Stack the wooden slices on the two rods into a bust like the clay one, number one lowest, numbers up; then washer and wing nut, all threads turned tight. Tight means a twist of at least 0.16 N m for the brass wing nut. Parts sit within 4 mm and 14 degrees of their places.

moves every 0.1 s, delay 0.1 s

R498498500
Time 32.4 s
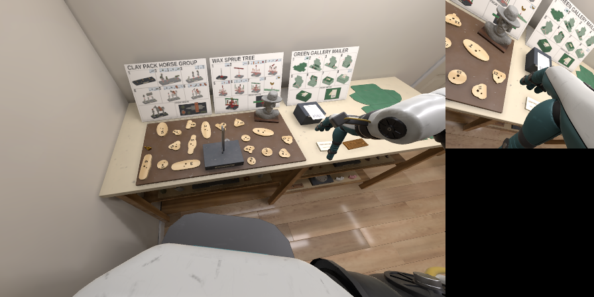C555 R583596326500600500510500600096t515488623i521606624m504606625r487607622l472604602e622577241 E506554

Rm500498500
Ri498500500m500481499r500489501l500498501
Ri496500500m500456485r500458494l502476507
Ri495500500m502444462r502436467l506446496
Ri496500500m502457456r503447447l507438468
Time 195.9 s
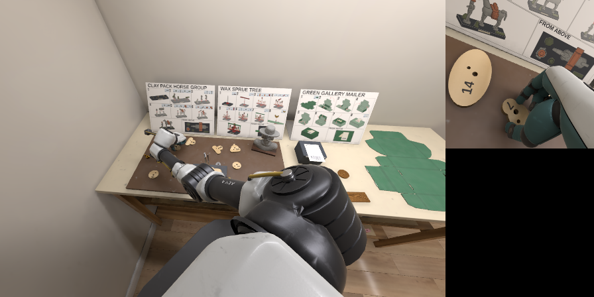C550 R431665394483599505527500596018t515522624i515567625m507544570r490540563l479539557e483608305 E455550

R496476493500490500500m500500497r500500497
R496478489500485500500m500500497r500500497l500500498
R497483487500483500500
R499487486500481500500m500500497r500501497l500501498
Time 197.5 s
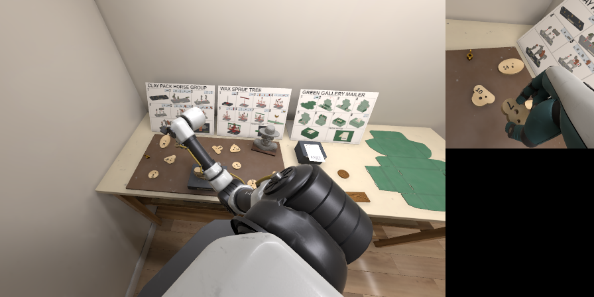C550 R450630368487599489433499574019t515522624i515567625m507545563r490542556l478542551e514625302 E455550

R525470481499481500500
R523474483499480499500
R521476485499480499500
R519479486499480500500
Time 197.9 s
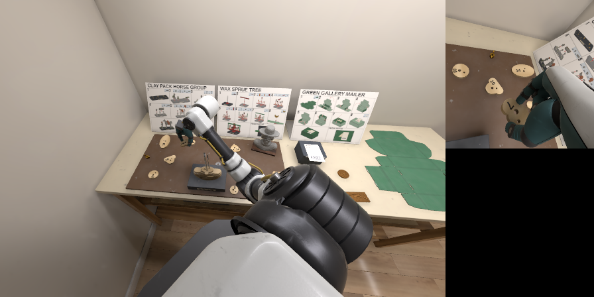C550 R460620361491599487415500553019t515522624i515567625m507545563r490542556l478542551e531620312 E455550

R517482487499481500500
R514484488499481500500
R512486490498481500500
R511488490498481500500
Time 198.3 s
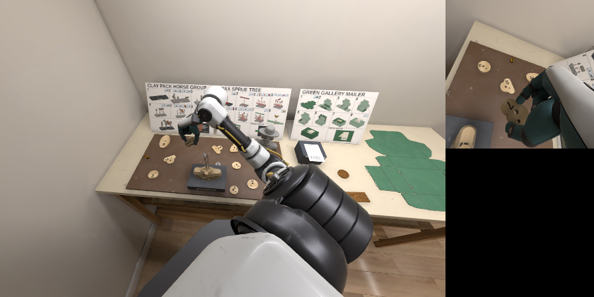C550 R466614356495599484404500528019t515522624i515567625m507545563r490542556l478542551e546611320 E455550

R510489491499481500500
R509490491500481501500
R509492490499481501500
R509493487499480500500
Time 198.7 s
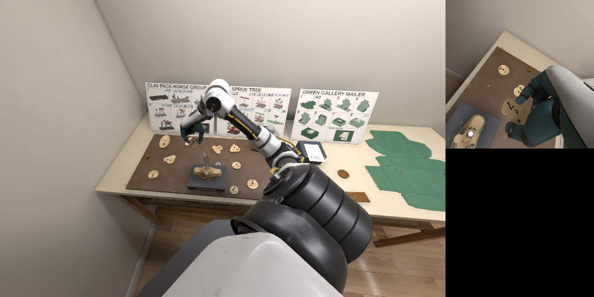C550 R470611352499599483400500502019t515522624i515567625m507545563r490542556l478542551e554602325 E455550

R510493484499480500500
R510494483500483500500
R510495483500487500500
R507496486500491500500
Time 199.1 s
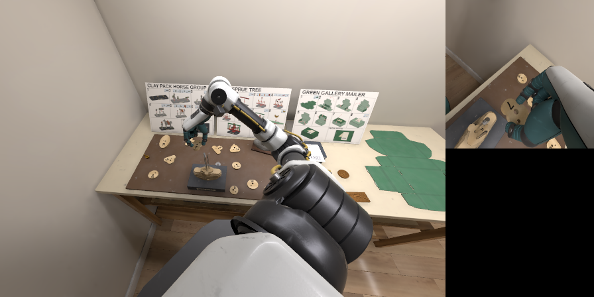C550 R474609347503599483402500480019t515522624i515567625m507545563r490542556l478542551e557599327 E455550

R503497492
hold
Rt500511498i502488497r500501499
hold
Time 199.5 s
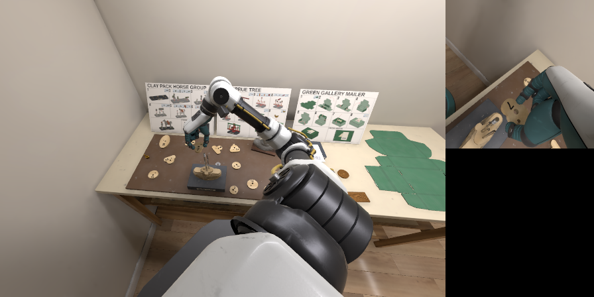C550 R476608344504599484403500474019t515522624i515567625m507545563r490542556l478542551e559596328 E455550

hold
hold
hold
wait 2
R505499495500502500500
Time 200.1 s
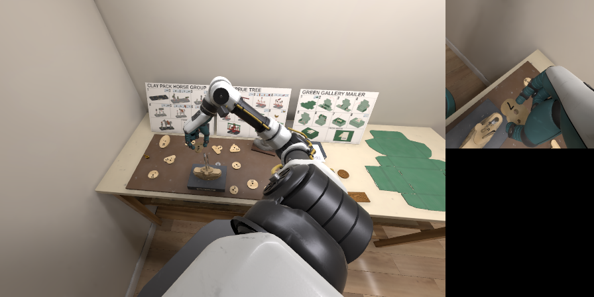C550 R476608344504599483403500474019t514522624i515567625m507545563r490543556l478542551e559596328 E455550

R511500490500503499500
R513503488500503499500
R510506490500502500500
R505506494
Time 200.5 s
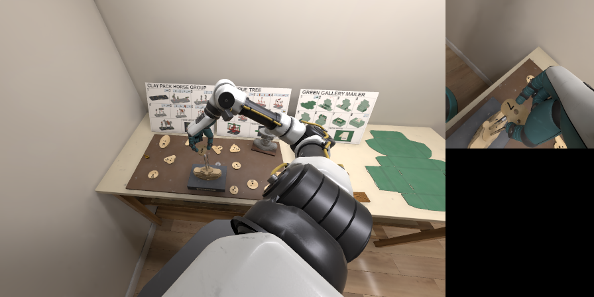C550 R480609341504599483403500478019t514522624i515567625m507545563r490543556l478542551e569587328 E455550

R501505497500501500500
R498503499
R497502500
R498502500
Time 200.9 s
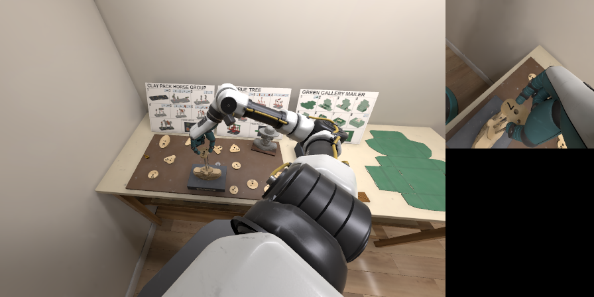C550 R481612340504599483402500479019t514522624i515567625m507545563r490543556l478542551e574582327 E455550

R498502500
R499501499500500500500
hold
R499499499
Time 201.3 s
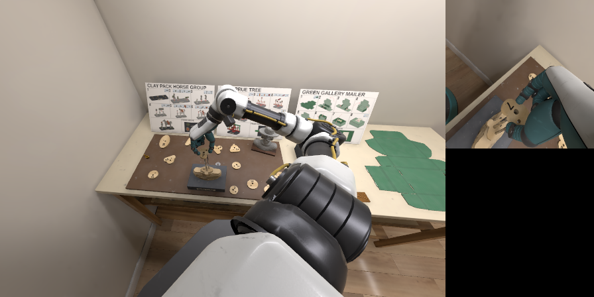C550 R481613340504599483402500479019t514522624i515567625m507545563r490543556l478542551e574582327 E455550

hold
hold
R498505501494501499500t502509499i501491498
R498511502487501497500t502508499i501493498
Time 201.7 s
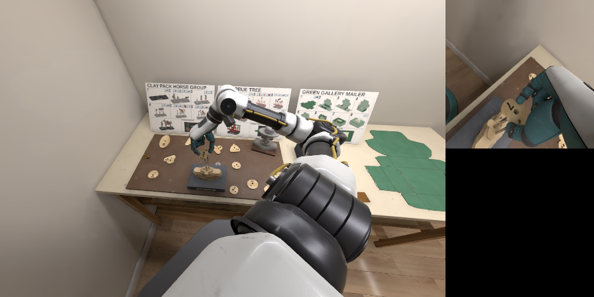C550 R481613341504598481402500479019t514521624i515567625m507545563r490543556l478542551e573584327 E455550

R498510503482501496500t502507499r500500501
R498505503482501496500t501507499i501494499m500500501l500500501
R498501503482500496500t500505499i501495499m500500502r500500502
R498501502484500496500t499505499i501496499l501499502
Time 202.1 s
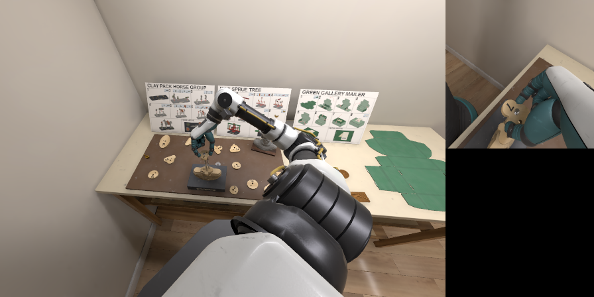C550 R481616341508590457402500480019t516522625i515566625m507545564r490543557l478542551e563596326 E455550

R499500500496500499500i500496499m500500502r500499502
R500498497510500502500l501499502
R500497497512499502500t498505499m500499502r500499502
hold
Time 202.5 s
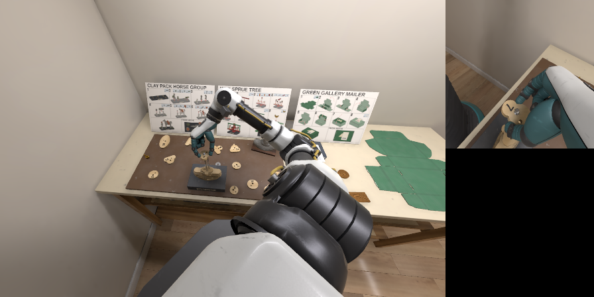C550 R481616341508591460402500480019t515522624i515567625m507544566r490542559l479540553e564595326 E455550

Rt499503499l500500501
Rm500500501
hold
R500500499503504501500t500504500
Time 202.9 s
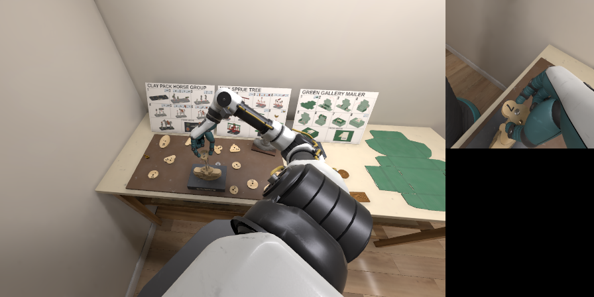C550 R481616341508592461402500479019t515521624i515567625m507544567r490541560l479540554e564595326 E455550

R500502499508509501500
R500503498509509501500
R499503499504505501500
R499504500499502500500
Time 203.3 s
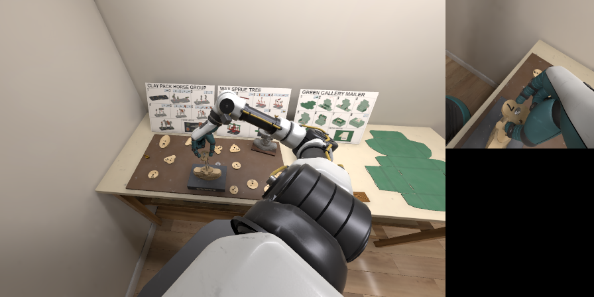C550 R481618341504595468401500489019t515522625i515567625m507544567r490541560l478540554e572588325 E455550

R498506500497500500500
R499505500497500500500
R499502500
hold
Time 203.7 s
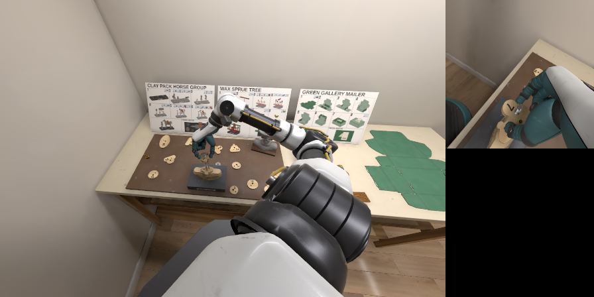C550 R481620341503594465401500490019t515522625i515567625m507544567r490541560l478540554e571590324 E455550

hold
R499504501497500499500
R499510501493500499500t499504499i501495499
R499519501493500499500t499505499i501494499
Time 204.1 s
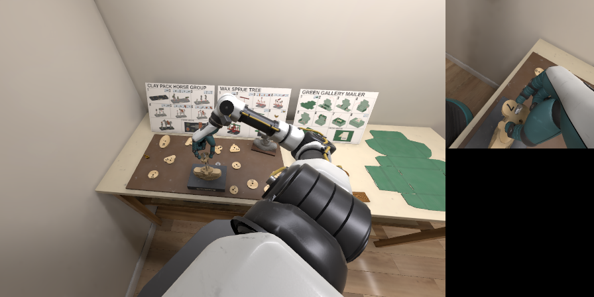C550 R481622341504592461401500490019t515522625i515567625m507544567r490541560l478540554e569593324 E455550

R499525501495500499500
R499530500
R499532499499500500500
R499533499
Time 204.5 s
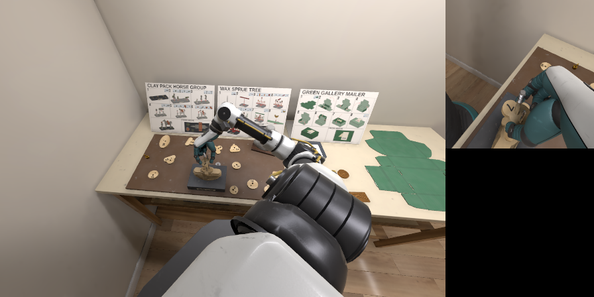C550 R481633341504590456401500490018t515522624i515567625m507544567r490541560l478540554e565603319 E455550

R499531499
R499524499
R500516500t499503499i500496499
R500507500t500501500i500499500
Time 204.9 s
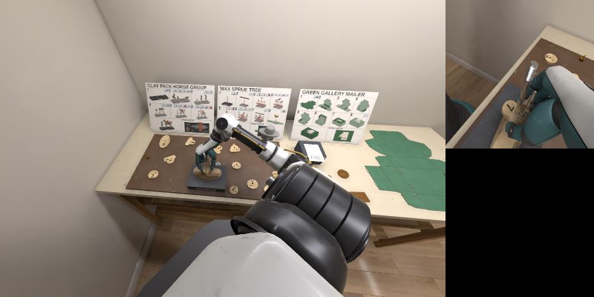C550 R481644341504590456401500490018t515522624i515567625m507544567r490541560l478540554e562609314 E455550

Rt500499500i500501500
Rt500497500i500503500
Rt499495500i500504500
Rt499495500
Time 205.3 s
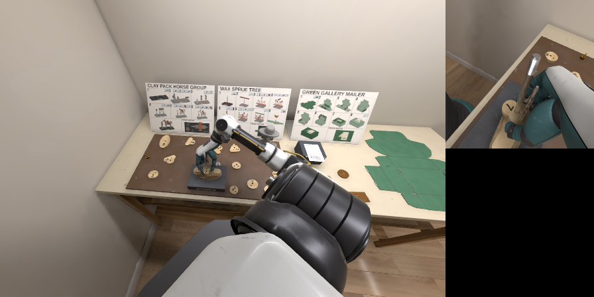C550 R481644341504590456401500490021t516520624i515570625m507544568r490541560l478540554e561609314 E455550

hold
Rt499500500i500503500m500500502r500500502l500500502
Rt500502500m500500504r500498503
Rm500500505r500499505
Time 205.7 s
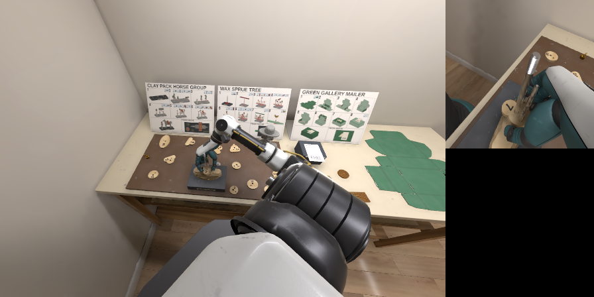C550 R481644341504590456401500490026t514518624i515573625m507544569r490541562l478540556e561610314 E455550

Rm499500504r500499503l500500502
Ri500501500m499500503r500500502
Rr500500502l500500502
Rm500500501
R499495503t500490500i499510500l501499502
R498488510
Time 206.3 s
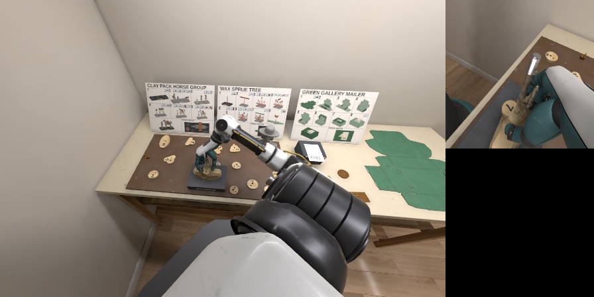C550 R481644341504590456401500490025t515519624i515575625m506544574r490540566l478540558e561609314 E455550

R498485522501499500500i500509500
R499487534504497500500
R501494540508493501500
R504501540512490502500
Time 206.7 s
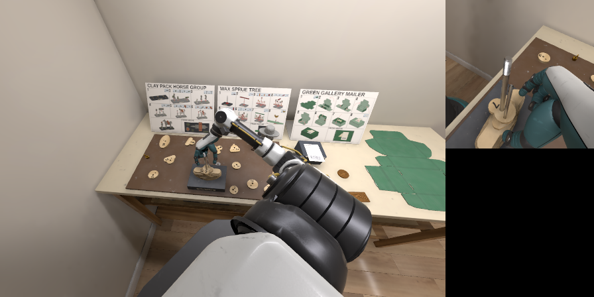C550 R481640352505591460401500487040t515509624i515585626m506544574r490540566l479539560e554608320 E455550

R508506537514488503500
R509509533515487503500
R510509532516487504500
R510509531516487505500
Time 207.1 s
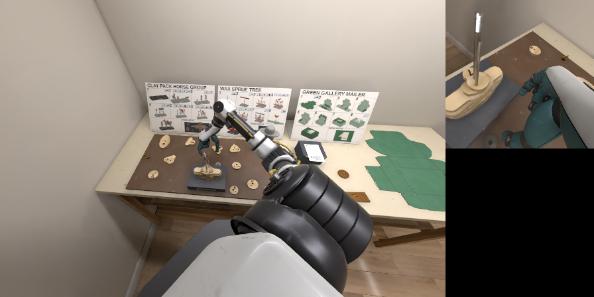C550 R484643367506597478404500471040t515509624i515585626m506544574r490540566l479539560e547607323 E455550

R510509531515488505500
R510510531515488506500
R510511532514488507500
R511512531514487507500
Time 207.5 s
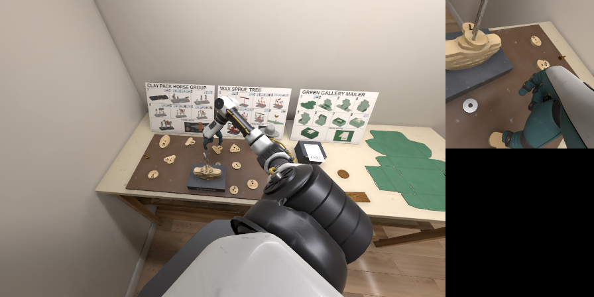C550 R487647379501600497410500457040t515509624i515585626m506544574r490540566l479539560e545606325 E455550

R509514527512489507500
R507516519509492505500
R504513511506495503500
R502506504
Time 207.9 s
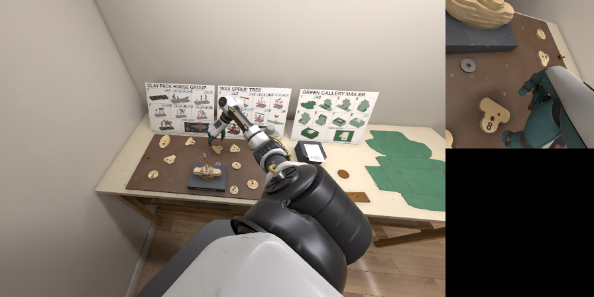C550 R491654392491599512418499443040t515509624i515585626m506544574r490540566l479539560e540604328 E455550

hold
hold
hold
hold
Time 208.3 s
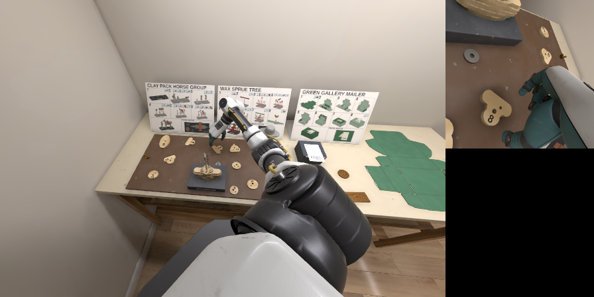C550 R491656393490598514418500442040t515509624i515585626m506544574r490540566l479539560e540604328 E455550

hold
hold
hold
R501497498
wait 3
R503509494
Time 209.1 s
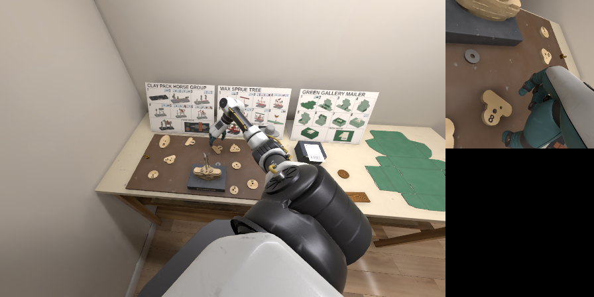C550 R491655393490598514418500442040t515509624i515585626m506544574r490540566l479539560e541604328 E455550

R505518490
R505522490
R502518494
R500515497
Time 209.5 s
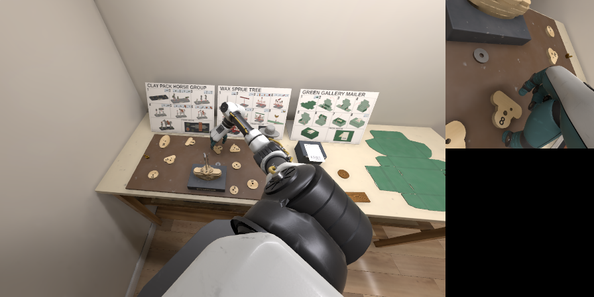C550 R493662390490598514418500442040t515509624i515585626m506544574r490540566l479539560e542606326 E455550

R499512498
R500506499
hold
hold
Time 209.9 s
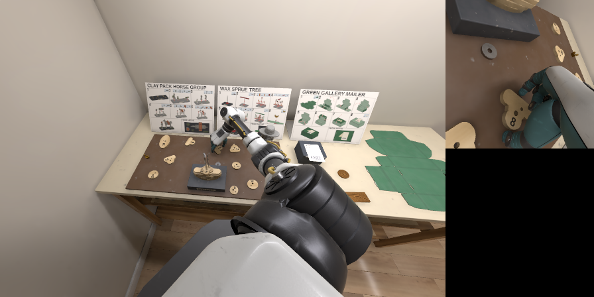C550 R493667390490598514418500442040t515509624i515585625m506544574r490540566l479539560e540607325 E455550

hold
Rt501506500i500495500
hold
Rt500506500
Rt500504500i500495500
